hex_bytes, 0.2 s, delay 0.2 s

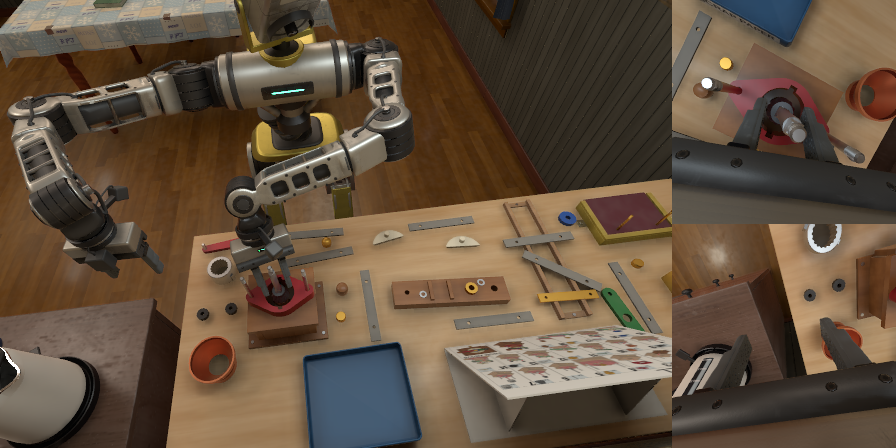R -419 608 331, 2 100 0, 100 -2 8, 78. L -153 674 323, 16 91 -39, -93 0 -37, 39. Base. Camera 827, -4 82 57, 100 4 0

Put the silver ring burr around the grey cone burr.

87585686078F8169B54A79107946238017CB804A5C800800800
